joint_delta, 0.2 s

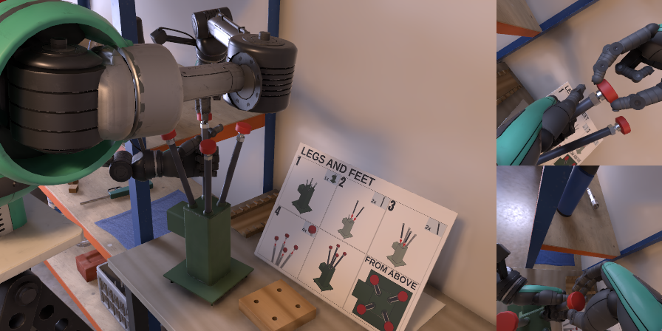R joints 82 11 -88 72 77 -63 15, 514 84 393, -15 -14 -98, 66 73 -20, 25, tips 14 26 124, 24 66 125, 7 67 125, -10 40 59, -21 40 53. L joints 27 36 -66 81 51 25 96, 508 18 316, 22 -96 15, -96 -19 19, 0, tips 64 -98 78, 23 -43 56, 5 -45 53, -12 -44 53, -28 -41 61. Torso joints 438. Base. Camera -284 -741 897, 66 58 -48, 66 -75 1

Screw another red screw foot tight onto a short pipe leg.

R530464451538354409879486t501505499i500500499m500498499r499502499l500501499 L487502516514508479474500t501503502i500498500m500498500r500499498l500500499 B500500500
